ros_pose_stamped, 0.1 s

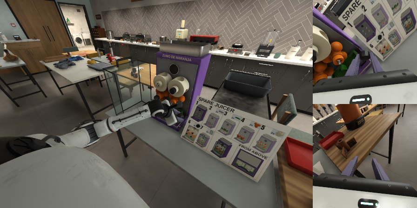R 403 -374 70, 69 -49 -53, -72 -55 -43, 56. L 611 265 163, 75 -11 -66, -47 -79 -40, 38. Base. Head 40 36. Camera 137 56 622, 62 52 -59, 64 -77 0
right_pose: {position: {x: 0.4035, y: -0.3738, z: 0.0696}, orientation: {x: 0.734, y: -0.474, z: 0.485, w: 0.022}}
right_gripper: {position: 0.0564}
left_pose: {position: {x: 0.6108, y: 0.2654, z: 0.1633}, orientation: {x: -0.854, y: 0.315, z: -0.406, w: 0.084}}
left_gripper: {position: 0.0382}
base: {forward: 0.0000, left: 0.0000, turn_left: 0.000}
head: {pan: 0.698, tilt: 0.629}

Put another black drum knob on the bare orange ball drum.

left_pose: {position: {x: 0.6200, y: 0.3166, z: 0.1739}, orientation: {x: -0.891, y: 0.151, z: -0.428, w: 0.031}}
left_gripper: {position: 0.0284}
base: {forward: 0.0000, left: 0.0001, turn_left: 0.000}
